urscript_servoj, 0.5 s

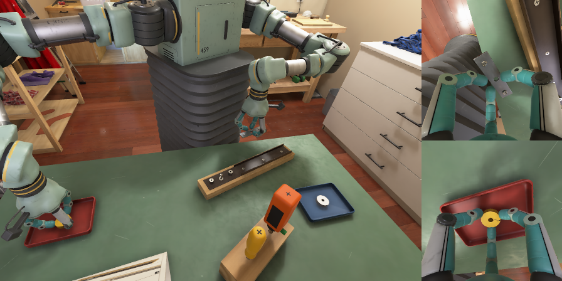R joints 82 101 -115 97 -111 67 -42, 225 -627 17, 0 0 -100, -94 -34 0, 32, tips 0 -26 145, 20 11 144, -20 11 144. L joints 77 17 -98 127 -142 107 68, 314 21 72, 0 0 -100, 98 -18 0, 22, tips 0 25 134, 12 -10 132, -13 -10 131. Torso joints 350. Base. Camera 677 -505 558, -56 50 -66, 64 77 4
servoj([1.4229, 1.7700, -2.0035, 1.6984, -1.9431, 1.1678, -0.7314]) # right
rq_move(198) # right
set_thumb([0.000, -0.026, 0.145]) # right
set_index([0.020, 0.011, 0.144]) # right
set_middle([-0.020, 0.011, 0.144]) # right
servoj([1.3356, 0.2884, -1.7162, 2.2190, -2.4759, 1.8656, 1.1807]) # left
rq_move(215) # left
set_thumb([0.000, 0.025, 0.134]) # left
set_index([0.012, -0.010, 0.132]) # left
set_middle([-0.013, -0.010, 0.131]) # left
set_torso([0.350])
set_base([0.000, 0.000, 0.0000])

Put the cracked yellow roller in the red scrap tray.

servoj([1.4141, 1.8083, -1.8933, 1.7321, -1.9782, 1.2924, -0.7818]) # right
rq_move(164) # right
set_thumb([0.000, -0.033, 0.147]) # right
set_index([0.028, 0.016, 0.147]) # right
set_middle([-0.028, 0.017, 0.147]) # right
servoj([1.3359, 0.2891, -1.7159, 2.2205, -2.4762, 1.8660, 1.1814]) # left
rq_move(242) # left
set_thumb([0.000, 0.020, 0.131]) # left
set_index([0.011, -0.007, 0.130]) # left
set_middle([-0.013, -0.007, 0.130]) # left
set_base([0.000, 0.000, -0.0001])
